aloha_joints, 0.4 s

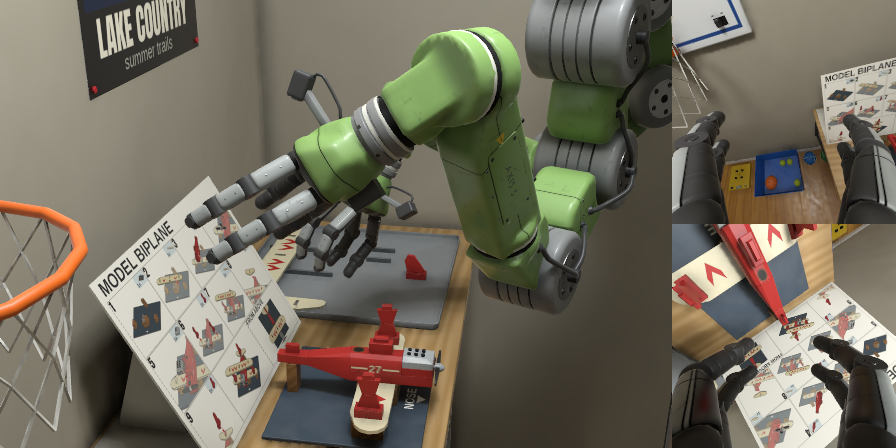R joints -46 -17 59 78 35 -107 6, 427 171 199, 36 39 -85, 17 87 47, 65, tips 18 -41 147, 18 41 147, -18 40 147, -18 -41 146. L joints 78 -11 62 100 105 -141 100, 339 545 410, 78 21 -58, 8 -97 -24, 126, tips 18 74 147, 18 -74 147, -18 -74 147, -18 74 147. Torso joints 785. Base. Camera -54 1204 715, 38 -85 -37, -91 -40 -2
[1.367, -0.199, 1.085, 1.747, 1.834, -2.460, 1.750, 1.00, 0.018, 0.074, 0.147, 0.018, -0.074, 0.147, -0.018, -0.074, 0.147, -0.018, 0.074, 0.147, -0.809, -0.299, 1.036, 1.362, 0.606, -1.869, 0.098, 0.52, 0.018, -0.041, 0.147, 0.018, 0.041, 0.147, -0.018, 0.040, 0.147, -0.018, -0.041, 0.146, 0.785, 0.000, 0.000, 0.000]

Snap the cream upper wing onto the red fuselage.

[1.367, -0.198, 1.082, 1.749, 1.830, -2.458, 1.748, 1.00, 0.018, 0.074, 0.147, 0.018, -0.074, 0.147, -0.018, -0.074, 0.147, -0.018, 0.074, 0.147, -0.558, -0.403, 1.026, 1.486, 0.526, -1.719, 0.147, 0.52, 0.018, -0.040, 0.147, 0.018, 0.040, 0.147, -0.018, 0.041, 0.147, -0.018, -0.041, 0.146, 0.786, 0.000, 0.000, 0.000]
